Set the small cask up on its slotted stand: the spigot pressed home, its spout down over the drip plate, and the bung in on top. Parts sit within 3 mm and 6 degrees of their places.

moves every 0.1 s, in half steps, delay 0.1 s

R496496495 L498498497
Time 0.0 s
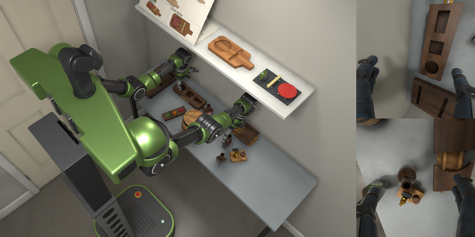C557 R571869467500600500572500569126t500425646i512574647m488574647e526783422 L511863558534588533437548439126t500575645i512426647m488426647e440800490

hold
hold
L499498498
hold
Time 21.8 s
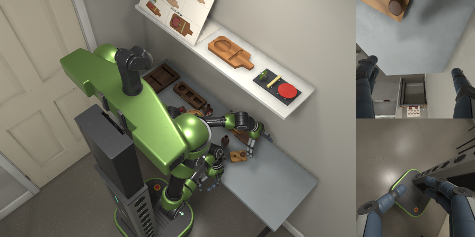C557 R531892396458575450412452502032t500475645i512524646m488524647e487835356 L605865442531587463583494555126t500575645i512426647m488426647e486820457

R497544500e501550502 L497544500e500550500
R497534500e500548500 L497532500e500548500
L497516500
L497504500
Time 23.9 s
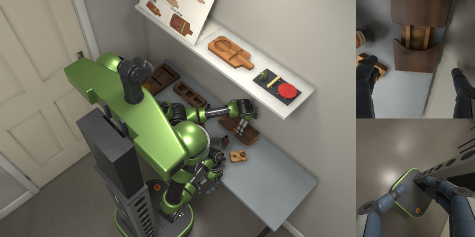C557 R531901396458575450412452502032t500475645i512524646m488524647e487845355 L595877485506600494573500568126t500575645i512426647m488426647e493825467

L497510500
hold
hold
hold
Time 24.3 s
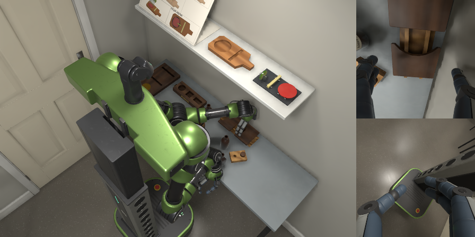C557 R531901395458575450412452502032t500475645i512524646m488524647e486845355 L595880485505600495573500568126t500575645i512426647m488426647e493824467

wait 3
L498500501
hold
hold
L497498500
hold
L497500500
L498516497
L498532497
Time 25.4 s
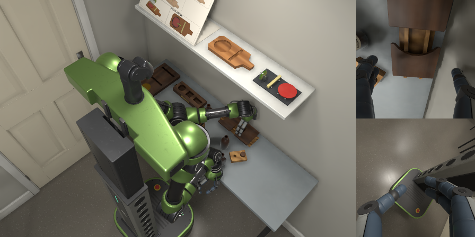C557 R531901396458575450412452502032t500475645i512524646m488524647e487845355 L595880485505600495573500568126t500575645i512426647m488426647e493824467

L499548496
L499554496
L499554496
L498550497
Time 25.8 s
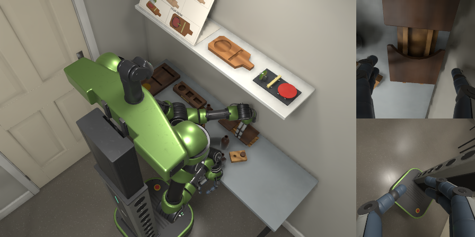C557 R531901396458575450412452502032t500475645i512524646m488524647e487845355 L595888485504600495573500568126t500575645i512426647m488426647e494824467

L499542498
L499536498
L499522498
hold
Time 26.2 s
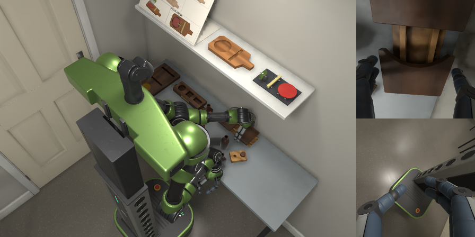C557 R531901396458575450412452502032t500475645i512524646m488524647e487845355 L596895484504600495573500568126t500575645i512426647m488426647e496822467

hold
Lt500496500i500504500m500504500
Lt500490500i500509500m500509500
Lt500492503i500506502m500506502
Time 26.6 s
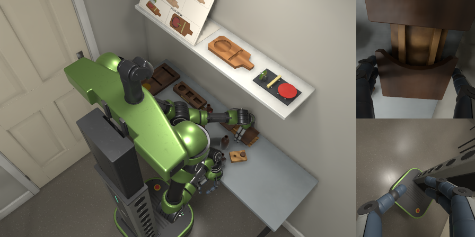C557 R531901396458575450412452502032t500475645i512524646m488524647e487845355 L596898484505600495573500568126t500574646i512427647m488427647e496821467

Lt500480504i500515503m500515503
Lt500469504i500524504m500524504
Lt500467503i500527504m500527504
Lt500468502i500527503m500527503
Li500528503
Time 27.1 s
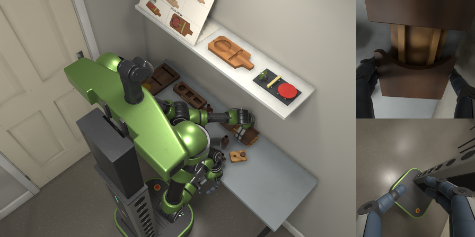C557 R531901396458575450412452502032t500475645i512524646m488524647e487845355 L596897484505600495573500568115t500565647i512433647m488433647e496821467

Lm500528503
Li500528504
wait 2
L497482500
L497464500497498500500
L498442494485488497500
L496428488471476495500
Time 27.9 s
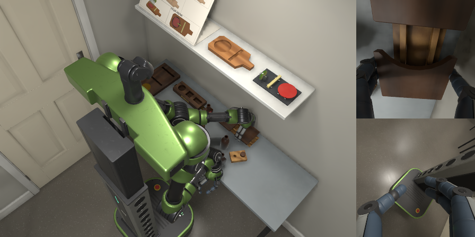C557 R531901396458575450412452502032t500475645i512524646m488524647e487845355 L596894484505600494573501569115t500565647i512433647m488433647e496822467

L496420478455464494500
L492418473442456494500
L486418478434450496500
L479416486426448496500
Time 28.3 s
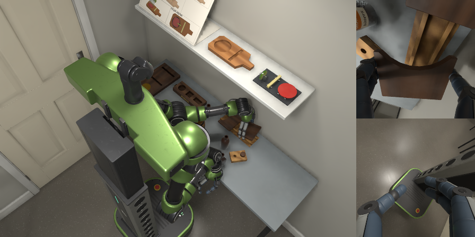C557 R531901395458575450412452502032t500475645i512524646m488524647e487845355 L595881479513594469556519580115t500565647i512433647m488433647e493825469

L469418506423446499500
L460422523424446500500
L448430548424446503500
L440440567424444503500
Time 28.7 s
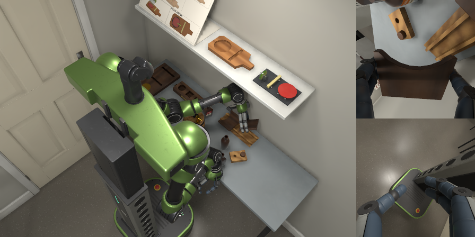C557 R531901396458575450412452502032t500475645i512524646m488524647e487845355 L591866480530572438530554578115t500565647i512433647m488433647e487828476

L428450586426444502500
L419460601428444502500
L411468610432444504500
L407474612435446505500
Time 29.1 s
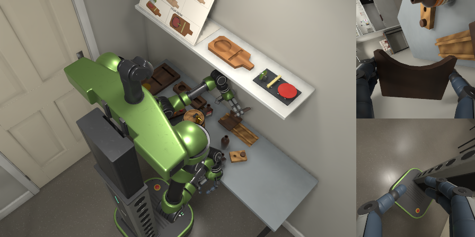C557 R531901396458575450412452502032t500475645i512524646m488524647e486845355 L579857495554542427506585553115t500565646i512433647m488433647e475834484

L405478609438448502500
L404482608440448501500
L403486606443448501500
L401488604444450500500
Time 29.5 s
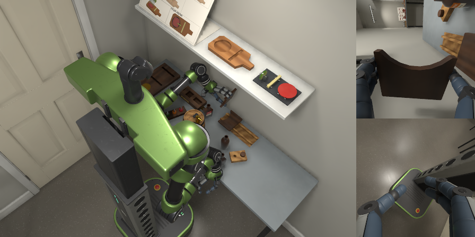C557 R531901396458575450412452502032t500475645i512524646m488524647e486845355 L563853514577517438493598517115t500565646i512433647m488433647e461840488

L400490603446450499500
L399492601446450499500
L400494600446450499500
L399498599448450498500
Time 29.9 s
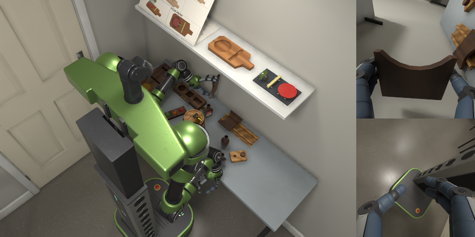C557 R531901396458575450412452502032t500475645i512524646m488524647e486845355 L545851534593499462493598481115t500565646i512433647m488433647e448844487

L400500600448450498500
L400504600445450497500
L403508600445450497500
L406514601443450499500
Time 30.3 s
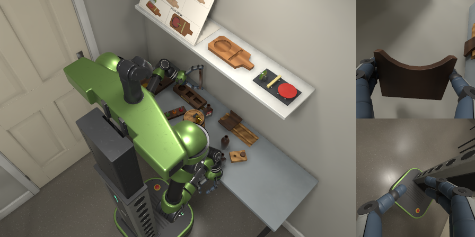C557 R530901396458575450412452502032t500475645i512524646m488524647e487845355 L528851552599491494505586449115t500565646i512433647m488433647e440846485

L410518603444450500500
L411522604443450501500
L413528603440452501500
L415534602440452501500
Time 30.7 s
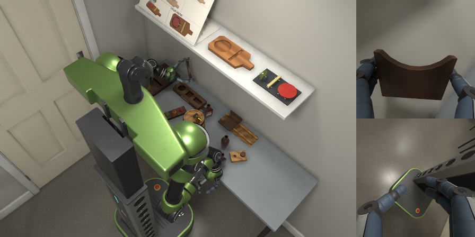C557 R530901396458575450412452502032t500475645i512524646m488524647e487845355 L511855572596495527524564427115t500565646i512433647m488433647e435847484

L416538601440454501500
L416542601438454502500
L418546599436454502500
L418548597436454502500
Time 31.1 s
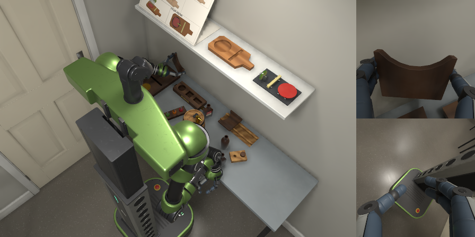C557 R530901396458575450412452502032t500475645i512524646m488524647e487845355 L496862590585510552546534418115t500565646i512433647m488433647e432845489

L424550582442458500500
L433546564452464500500
L457540539467476500500
R500500497 L479532516
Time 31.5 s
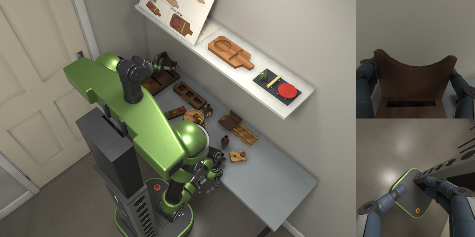C557 R530901396458575450412452502032t500475645i512524646m488524647e487845355 L482872605570531564566506425115t500565646i512433647m488433647e430843496

L494520502
hold
L500500497
hold
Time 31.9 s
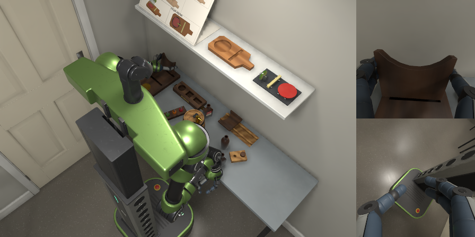C557 R531901396458575450412452502032t500475645i512524646m488524647e487845355 L481876606568534565568503427115t500565646i512433647m488433647e430842498

hold
hold
L500496497
L502496496
hold
hold
L500496497
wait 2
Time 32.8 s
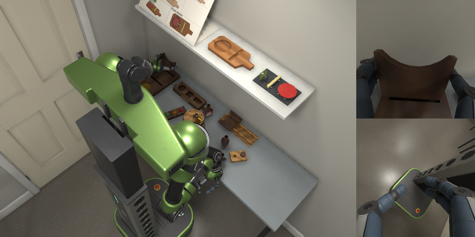C557 R531901396458575450412452502032t500475645i512524646m488524647e487845356 L481876606568534565568503427115t500565646i512433647m488433647e430842498

L502508496
L504520495502500499500
L505526494
L504526495
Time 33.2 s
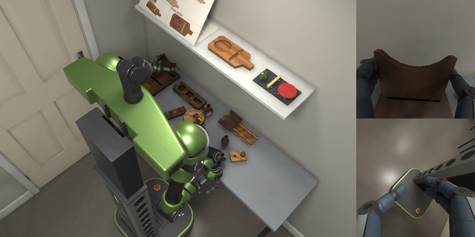C557 R531901396458575450412452502032t500475645i512524646m488524647e487845356 L482878606569533565568503427115t500565646i512433647m488433647e430842498

L502520496
L500516497
L500510497
L502506496499500498500
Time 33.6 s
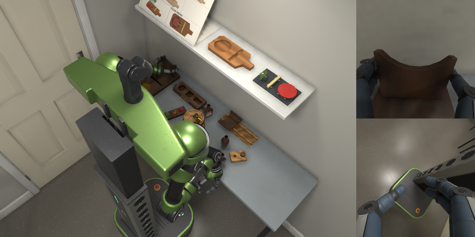C557 R531901396458575450412452502032t500475645i512524646m488524647e487845356 L482882606569533565568503427114t500565646i512433647m488433647e430842499

L505504496499498498500
L506502498498498497500
hold
L503500500502500496500
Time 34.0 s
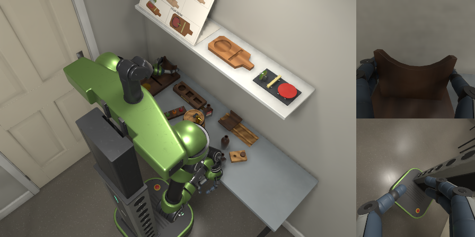C557 R531901396458575450412452502032t500475645i512524646m488524647e487845356 L483883606568533565569501427114t500565647i512433647m488433647e430842499

L500500497507500492500t500471503i500529504m500529504
L496500495512500486500
L490500490517500482500
L487502487520500480500
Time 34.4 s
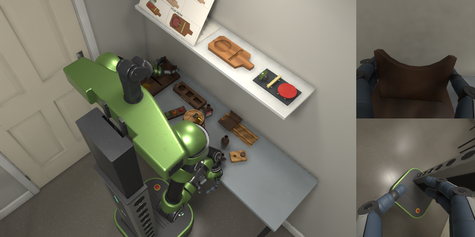C557 R531901396458575450412452502032t500475645i512524646m488524647e487845356 L483883606570528566568501427115t500564647i512433647m488433647e430841499

L487504487520498480500
L489508489517498482500
L491510492512500486500
L492512493507500492500
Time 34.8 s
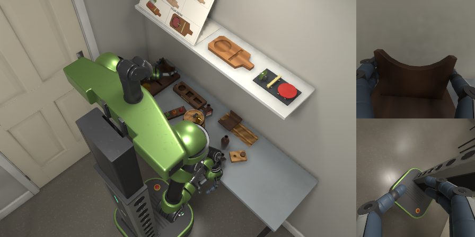C557 R531901396458575450412452502032t500475645i512524646m488524647e487845356 L481884604572510568569501427115t500565646i512433647m488433647e429841500

L496512495
L496510495
L498506497502500499500
hold
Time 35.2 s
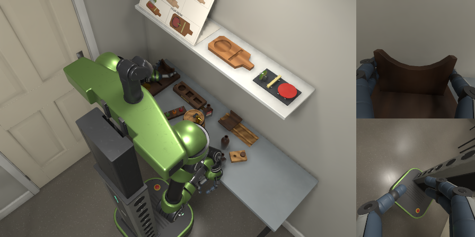C557 R531901396458575450412452502032t500475645i512524646m488524647e487845356 L480886603572507569569501427115t500565646i512433647m488433647e429840502

hold
hold
L499498498
hold
hold
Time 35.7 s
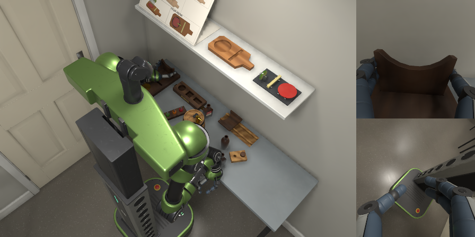C557 R531901396458575450412452502032t500475645i512524646m488524647e487845356 L480886603573506569569501427115t500565646i512433647m488433647e428840503

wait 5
Lt500472503i500528504m500528504
Lt500487503i500513503m500513503
Lt500501500i500500501m500499500
Lt500501500i500498500m500498500
Lt500502500i500497500m500497500
Lt500502500i500497500m500497500
Lt500506500i500497500m500497500
Lt500506500
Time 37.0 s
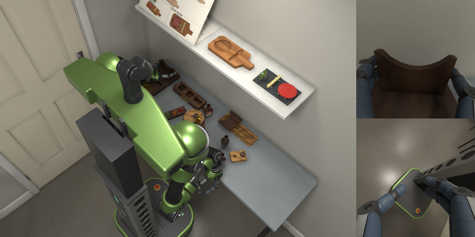C557 R531901396458575450412452502032t500475645i512524646m488524647e487845356 L480886603573507569569501427123t500569646i512429647m488429647e428840503

Li500499500m500498500
Lm500499500
hold
L493498491
L480498478
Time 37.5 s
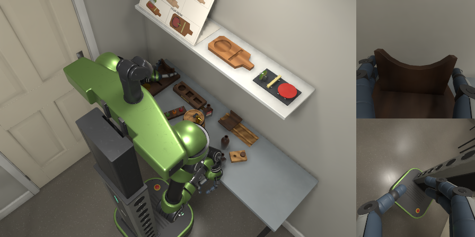C557 R531901396458575450412452502032t500475645i512524646m488524647e487845356 L480886603573507569569501427126t500575646i512426647m488426647e428840503

L470494458506502501500
L467484437517508502500
L490470422535518503500
L525456418555528505500
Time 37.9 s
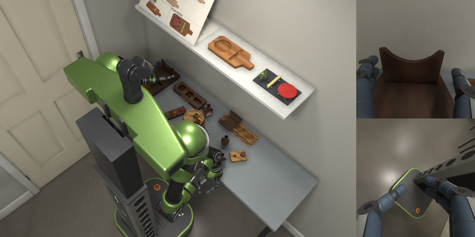C557 R531901396458575450412452502032t500475645i512524646m488524647e487845356 L475885596574504567567506426126t500575646i512426647m488426647e427843496

L562446417569536507500
L585442417578542505500
L596444415581546506500
L605448416581550506500
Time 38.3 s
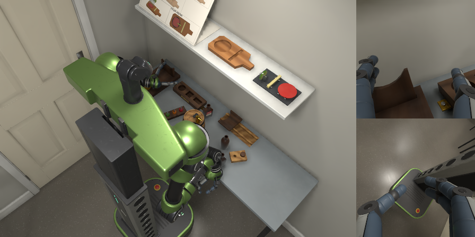C557 R531901396458575450412452502032t500475645i512524646m488524647e487845356 L486875581587483546549540423126t500575646i512426647m488426647e429846488

L610452417581552506500
L614456419579554504500
L614462419576556504500
L616466418575556505500
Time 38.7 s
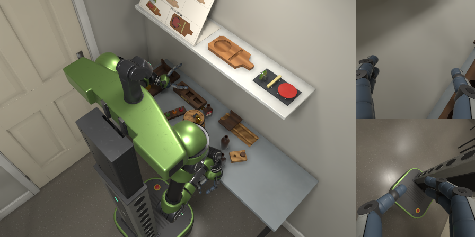C557 R531901396458575450412452502032t500475645i512524646m488524647e487845356 L506867566596474506524576440126t500575646i512426647m488426647e434845491

L616470415574556504500
L617474412573556499500
L616482408569556497500
L614484406568556496500
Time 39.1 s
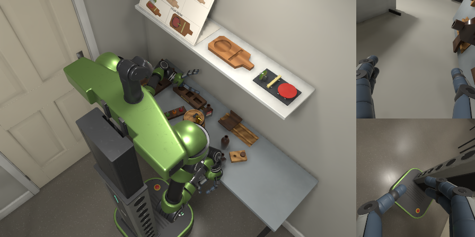C557 R531901396458575450412452502032t500475645i512524646m488524647e487845355 L527862550591482463508596475126t500575646i512426647m488426647e442842496

L610490400566556494500
L606492395564556491500
L601496389561556488500
L598498386559556485500
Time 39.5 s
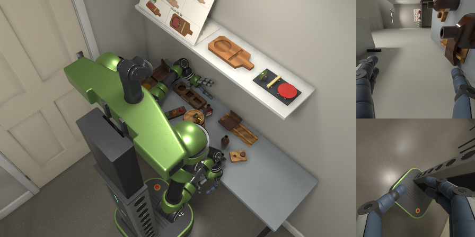C557 R531901396458575450412452502032t500475645i512524646m488524647e487845355 L547861532572501430510599512126t500575646i512426647m488426647e454838498

L592500380558556483500
L590502377555556480500
L584504374554556478500
L579506370553556477500
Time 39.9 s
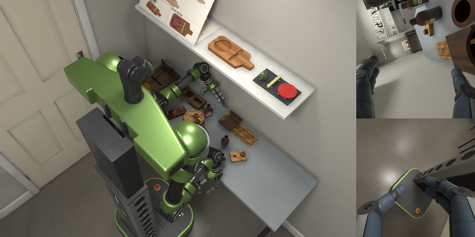C557 R531901396458575450412452502032t500475645i512524646m488524647e487845355 L563862511545523414529587539126t500575646i512426647m488426647e467835495

L571506369550554476500
L563508370547552476500
L551506387540544479500
L537504413529534482500
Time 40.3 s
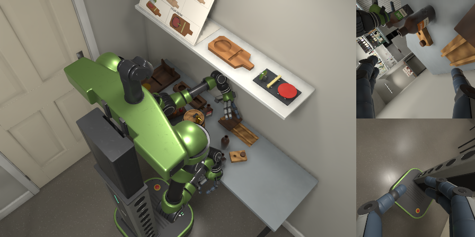C557 R531901396458575450412452502032t500475645i512524646m488524647e487845355 L576865488520545413555568548126t500575646i512426647m488426647e477832488

L521502448517520489500
L507500477
hold
L497498500500500500500
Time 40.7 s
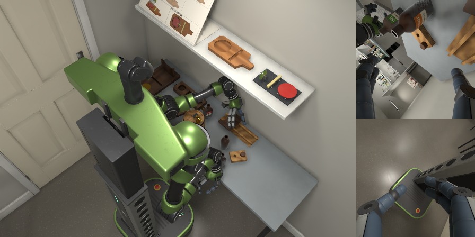C557 R531901395458575450412452502032t500475645i512524646m488524647e487845355 L580865479513553416565559547126t500575646i512426647m488426647e482830483

L497498500
hold
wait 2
L496500501
hold
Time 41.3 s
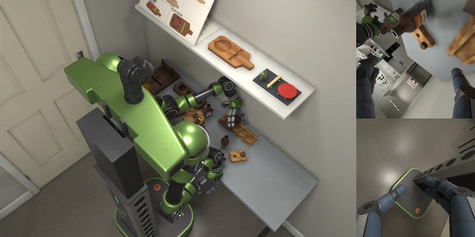C557 R531901396458575450412452502032t500475645i512524646m488524647e486845355 L579865479512553416565559547126t500575646i512426647m488426647e482830483

L496500501
hold
hold
L497496500
R498488501e501490502 L497488500e501488502
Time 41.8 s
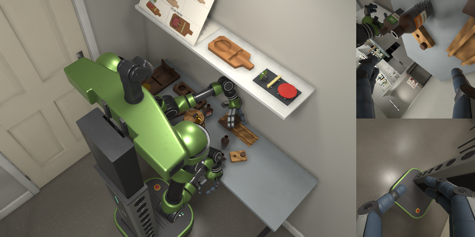C557 R531901396458575450412452502032t500475645i512524646m488524647e486845355 L579866479513553416565559547126t500575646i512426647m488426647e482831483

R498472501e501474502 L497472500e501472502
R498454501e501458502 L497454500e501456502
R499440498e500450500 L497440500e503448500
R499438498e500448500 L497436500e503446500
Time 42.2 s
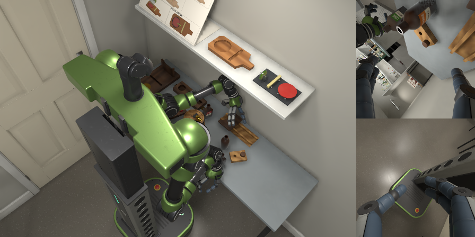C557 R531895396458575450412452502032t500475645i512524646m488524647e487841355 L579860480512553416565559547126t500575646i512426647m488426647e482827483

R499440498e501448502 L497438500e503446500
R497446500e501448502 L499446498e503446500
R497450500e501448502 L499450498e501446502
R497460500e501448502 L497460500e501448502
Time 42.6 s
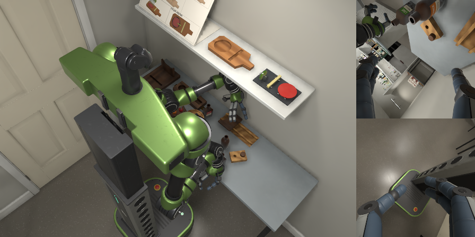C557 R531885396458575450412452502032t500475645i512524646m488524647e486832355 L579850479513553416565559548126t500575646i512426647m488426647e482818483

Re501466502 L497474500e500464500
hold
hold
hold
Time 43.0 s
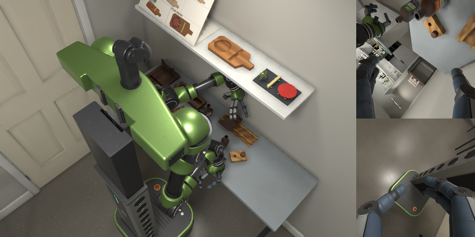C557 R531881396458575450412452502032t500475645i512524646m488524647e487825355 L579846479513553416565559547126t500575646i512426647m488426647e482811483

hold
L495510509512502499500
L491524525523504497500
L484546545543504497500
L479562564558506496500
